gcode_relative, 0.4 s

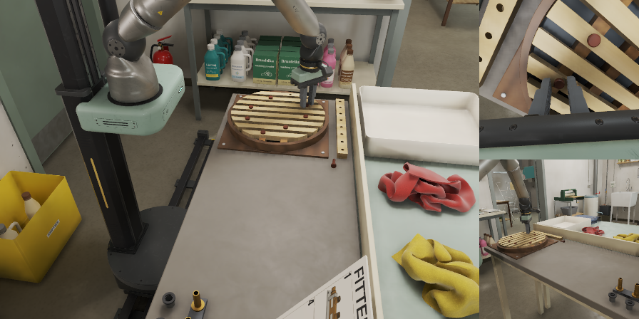R 555 154 58, 0 0 -100, -76 -65 0, 21. Base. Camera 545 -972 703, -15 77 -62, 98 17 -2

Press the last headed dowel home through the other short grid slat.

G91 G1 X6.5 Y-18.3 Z15.5 A1.8 B0.5 C-1.7 S21.3
